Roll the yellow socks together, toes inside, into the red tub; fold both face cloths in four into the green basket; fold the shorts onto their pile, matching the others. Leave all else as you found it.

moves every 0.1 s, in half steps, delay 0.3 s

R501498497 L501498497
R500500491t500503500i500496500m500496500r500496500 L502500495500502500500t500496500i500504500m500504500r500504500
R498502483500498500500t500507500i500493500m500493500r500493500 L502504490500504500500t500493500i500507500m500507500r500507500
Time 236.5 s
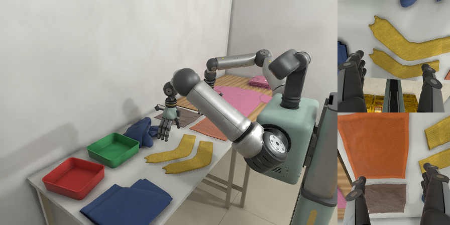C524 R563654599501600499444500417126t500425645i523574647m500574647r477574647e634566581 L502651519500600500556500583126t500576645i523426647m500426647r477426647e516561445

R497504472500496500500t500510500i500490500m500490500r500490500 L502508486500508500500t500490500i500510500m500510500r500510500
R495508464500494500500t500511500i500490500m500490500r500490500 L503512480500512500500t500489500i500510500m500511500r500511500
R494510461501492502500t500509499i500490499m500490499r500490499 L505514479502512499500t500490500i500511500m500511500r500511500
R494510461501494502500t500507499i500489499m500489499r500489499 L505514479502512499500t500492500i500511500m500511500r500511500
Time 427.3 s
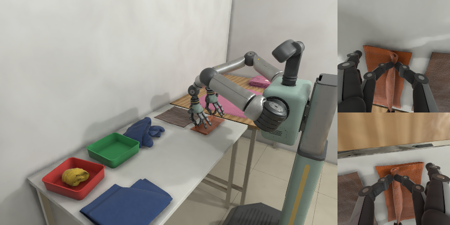C524 R581682645514598490579483442000t500489644i523578645m500507646r477586642e640580648 L547682601514599490421517559001t500511645i523423645m500492647r477413641e552582537

R496504502 L497504499
R494508505 L492510502
R492512506 L488512504
R492512506 L490512503
R491510505 L490512503500498500500
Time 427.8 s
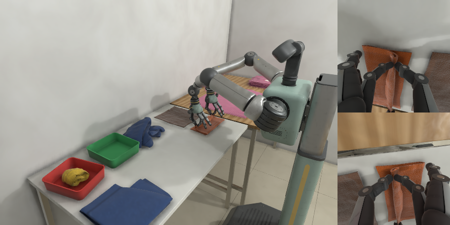C524 R580683646514598490579483442000t500489644i523578645m500507646r477586642e639581647 L547683601514599490421517559001t500511645i523423645m500492647r477413641e552583537

R493510504 L490510503
R496506502
L499502498
L501500497
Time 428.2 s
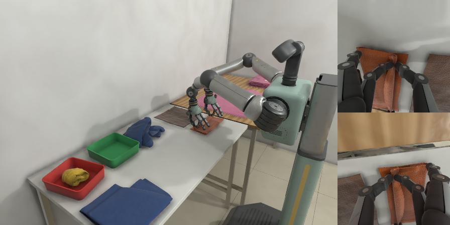C524 R579685648514598490579483442000t500489644i523578645m500507646r477586642e637583647 L544685602514599490421517558001t500511645i523423645m500492647r477413641e553585539

hold
Rt500523487m500465476r500503498 Lm500537475
Rt500515492i500506497m500476485r500504497 Lt500484491i500493497m500525484r500496497
R499498498t500497498i500517490m500499496r500511492 L499498498t500502498i500483491m500502496r500493495
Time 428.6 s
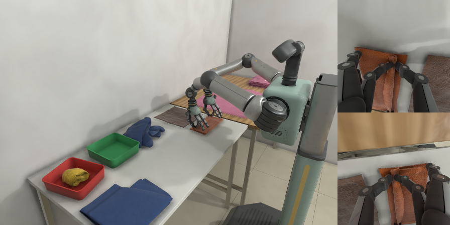C524 R578686648514598490579483442000t500489644i523578645m500507646r477586642e636583647 L544686603514599490421517558001t500511645i523423645m500492647r477413641e553586540

Rt500484501i500518489m500517500 Lt500515500m500484499r500487490
Rt500482501m500520501r500516487 Lt500518500i500485490m500481500r500487490
Rt500483502i500512491m500520502r500512490 Lt500518501i500491493m500480501
Rt500491501m500510501 Lt500509500i500493494m500490501r500493494
Rt500497500m500503500r500504496 Lt500503500i500494495m500497500
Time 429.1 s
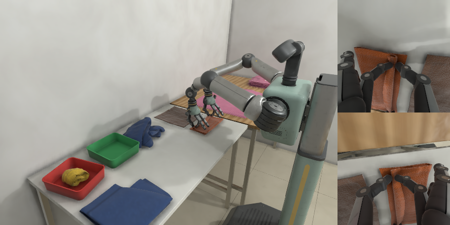C524 R578686648514598490579483442020t500480644i523594636m500518646r477595636e636583647 L543686603514599490421517558019t500520645i523406637m500483646r477404635e554586540

Rm500499500r500503497 Lm500501500r500498498
R500498500
R498498501 L499498498
R497498499 L497498499
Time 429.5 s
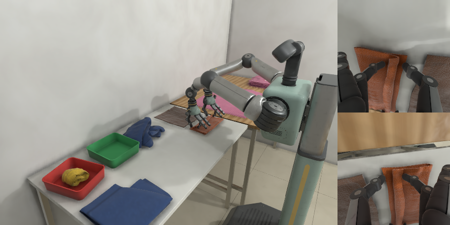C524 R578686648514598490579483442038t500472645i523602630m500527647r477600631e636583647 L543686603514599490421517558038t500528645i523399630m500473647r477398630e554586540

Rr500504496 L497498499
R499496498 L497498499
R497496499
L499498498
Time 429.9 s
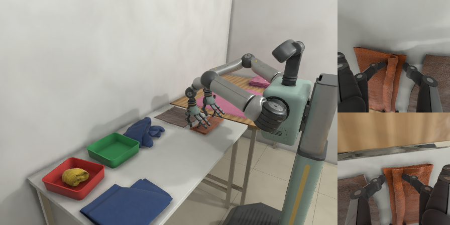C524 R577686649514598490579483442036t500472645i523602630m500526647r477600631e635583646 L543686604514599490421517558037t500528645i523397629m500474647r477397629e554587540

R497498499 L497498499
hold
hold
hold
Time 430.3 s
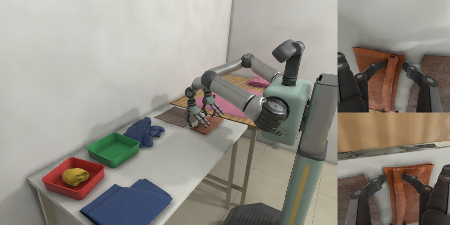C524 R576686649514598490579483442036t500472645i523602630m500526647r477600631e635584646 L542686604514599490420517558037t500528645i523397629m500474647r477397629e554587541

hold
hold
L502498495
hold
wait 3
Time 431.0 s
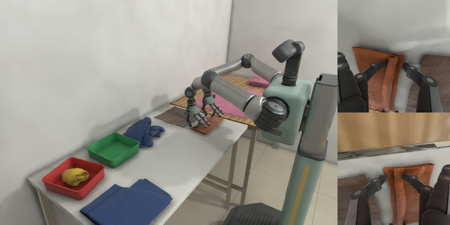C524 R576686649514598490579483442036t500472645i523602630m500526647r477600631e635584646 L542686604514599490421517558037t500528645i523397629m500474647r477397629e554587541

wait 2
R501496497501500502500 L501498497501500502500
R503496496502500504500 L503498496504500503500
R504498496505500506500 L504498494505500506500
R504498494506500508500 L504498494506500508500
R503498496506500508500 L504498496506500508500
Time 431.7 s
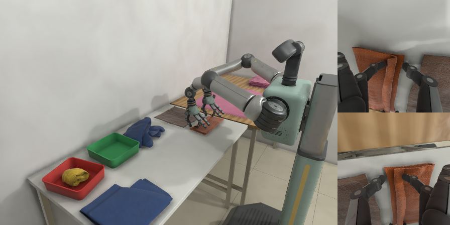C524 R576686649513599490579484442036t500472645i523602630m500526647r477600631e636583647 L542686604513599491420516558037t500528645i523397629m500474647r477397629e554586540

R503498496506500508500 L502500495506500508500
R503500496506500508500 L502500495506500508500
R504500496506500508500 L504498494506500508500
R504498496506500508500e519510511 L504498496506500508500
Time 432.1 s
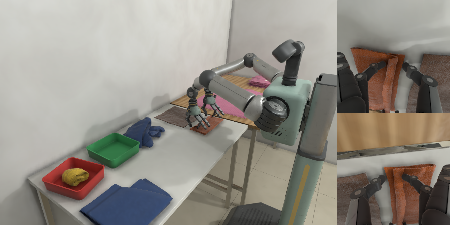C524 R577686649508599494580490441036t500472645i523602630m500526647r477600631e639583648 L543686604508600494420510559037t500528645i523397629m500474647r477397629e551585537

R503498496506500508500 L504498496506500508500
R503498496506500508500 L503500496506500508500
R500498496506500508500 L501498497506500508500
R494498501504500507500 L494498501
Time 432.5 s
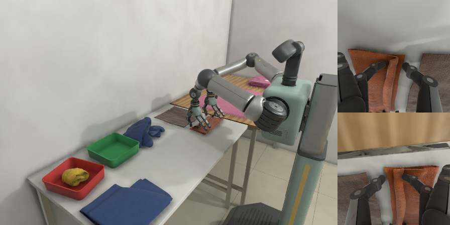C524 R577686648502600499581497441036t500472645i523602630m500526647r477600631e644583651 L543686603502600499419502559037t500528645i523397629m500474647r477397629e549583534

R487498509502500504500 L486498507502502504500
R482500514 L481500512
R481500512 L481500512
R486498507 L485498510
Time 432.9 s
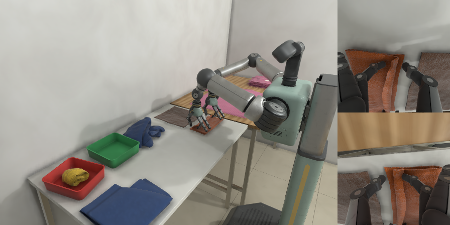C524 R576686649496600503580505441036t500472645i523602630m500526647r477600631e647584652 L542686604496600503419495559037t500528645i523397629m500474647r477397629e548582533

R491496505 L492498506
R496496502 L496498502
hold
hold
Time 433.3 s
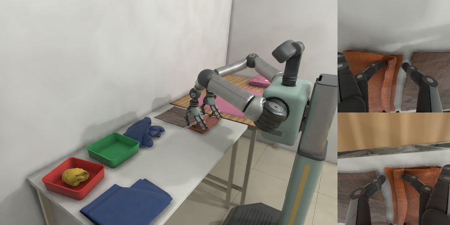C524 R573686652496600503581505441036t500472645i523602630m500526647r477600631e644584651 L538686607496600503420495560037t500528645i523397629m500474647r477397629e549583534

hold
R493498504 L494498501
R487498509 L488498506
R485498510 L485500510
R484498508 L483500511
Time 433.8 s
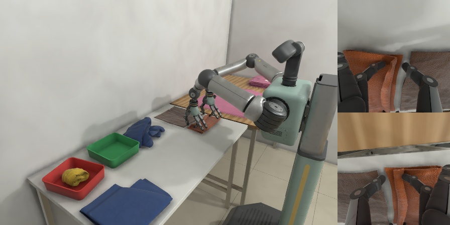C524 R572686652496600503580505441036t500472645i523602630m500526647r477600631e643584651 L538686607496600503420495560037t500528645i523397629m500474647r477397629e550584535

R484498508 L484498508
R485498510 L486496507
R491498505 L493498504
hold
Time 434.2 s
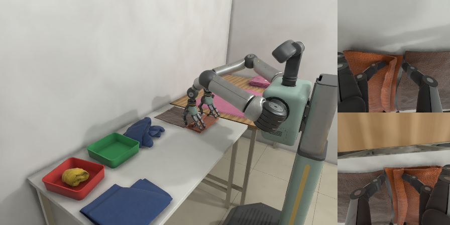C524 R569686655496600503580505441036t500472645i523602630m500526647r477600631e641585650 L534686610496600503420495560037t500528645i523397629m500474647r477397629e551585537

L501498497
hold
hold
R506498495 L505498493
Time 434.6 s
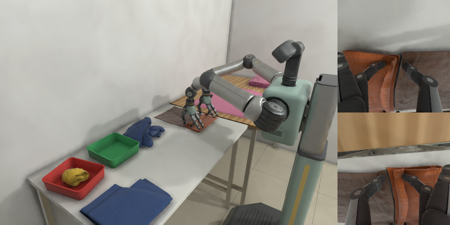C524 R567686656496600503581505441036t500472645i523602630m500526647r477600631e639585649 L533686611496600503420495560037t500528645i523397629m500474647r477397629e552586539

R511498490 L510498488
R517498485 L515498486
R520498483 L520498483
R520498483 L522498482
R520498483 L521498480
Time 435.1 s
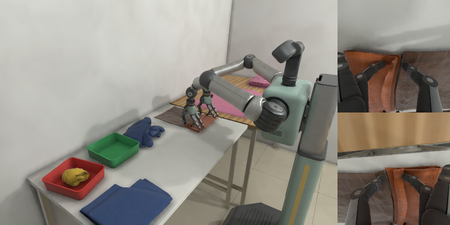C524 R568686656496600503580505441036t500472645i523602630m500526647r477600631e640585649 L533686610496600503420494560037t500528645i523397629m500474646r477397629e552586538

R519498484 L518500482
R517498485 L517500485
R513498487 L514498488
R511498490 L511498490
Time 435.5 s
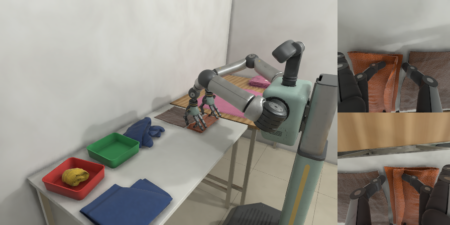C524 R572686652496600503580505441036t500472645i523602630m500526647r477600631e644585651 L538686607495600503420494560037t500528645i523397629m500474646r477397629e549584535

Rm500501500
hold
hold
hold
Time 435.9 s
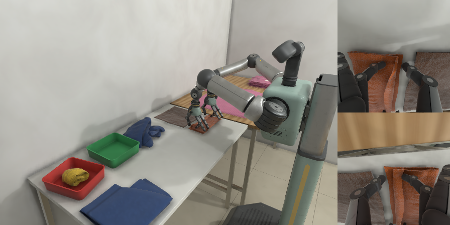C524 R575686650496600503580505441036t500472645i523602630m500526647r477600631e646585652 L541686605496600503420494560037t500528645i523397629m500474646r477397629e548583533

hold
R501494497 L501496497
R499492498 L499492498
R496492502 L496492500
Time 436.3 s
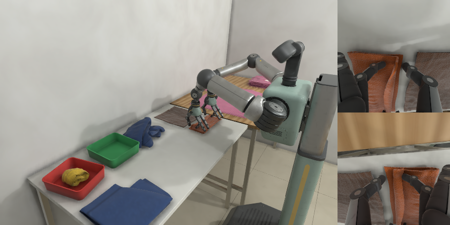C524 R575686650496600503580505441036t500472645i523602630m500526646r477600631e646585652 L541686605496600503420495560037t500528645i523397629m500474646r477397629e548583533

R491492505 L491494505
R488494506 L488496506
R488498506 L488496506
R489500505 L489498505
